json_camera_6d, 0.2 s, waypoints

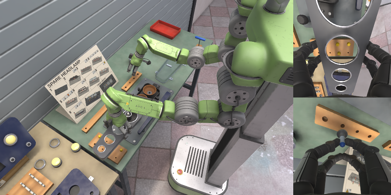R -103 -180 1420, -37 53 76, -13 78 -61, 5, tips 18 -9 146, 18 11 146, -18 4 145, -18 -5 144. L -139 158 1061, 0 62 79, 83 44 -34, 92, tips 19 54 147, 18 -54 147, -18 -51 147, -18 52 147. Base. Camera 1094, 0 -61 -79
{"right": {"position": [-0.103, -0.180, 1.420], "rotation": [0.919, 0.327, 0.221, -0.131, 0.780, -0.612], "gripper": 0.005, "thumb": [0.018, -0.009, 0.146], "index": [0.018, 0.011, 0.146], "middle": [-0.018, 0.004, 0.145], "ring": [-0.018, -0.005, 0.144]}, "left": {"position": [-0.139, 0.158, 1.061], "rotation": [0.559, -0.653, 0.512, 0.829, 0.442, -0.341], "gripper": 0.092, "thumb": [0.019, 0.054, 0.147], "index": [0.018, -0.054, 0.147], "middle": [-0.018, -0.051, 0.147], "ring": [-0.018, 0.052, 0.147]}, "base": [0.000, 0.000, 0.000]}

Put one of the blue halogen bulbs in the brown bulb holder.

{"right": {"position": [-0.102, -0.174, 1.426], "rotation": [0.917, 0.330, 0.223, -0.132, 0.781, -0.610], "gripper": 0.000, "thumb": [0.018, 0.024, 0.123], "index": [0.018, -0.036, 0.110], "middle": [-0.018, -0.037, 0.111], "ring": [-0.018, 0.036, 0.111]}, "left": {"position": [-0.139, 0.158, 1.060], "rotation": [0.559, -0.652, 0.512, 0.829, 0.442, -0.341], "gripper": 0.077, "thumb": [0.019, 0.023, 0.144], "index": [0.018, -0.007, 0.139], "middle": [-0.018, -0.005, 0.138], "ring": [-0.018, 0.007, 0.138]}, "base": [0.000, 0.000, 0.000]}
